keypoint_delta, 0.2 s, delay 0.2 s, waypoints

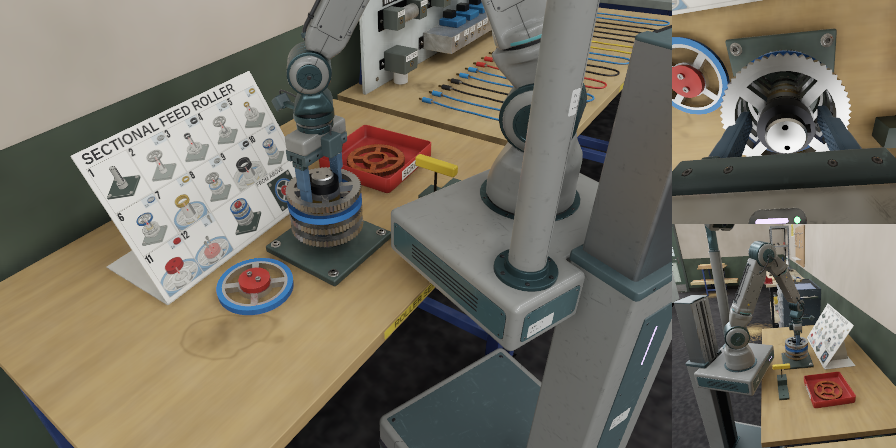R -65 542 859, 0 100 0, 64 0 77, 74. Base. Camera 682, -4 59 80, 100 7 0

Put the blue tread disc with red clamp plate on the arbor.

R500470500499500501501500499 B500500500
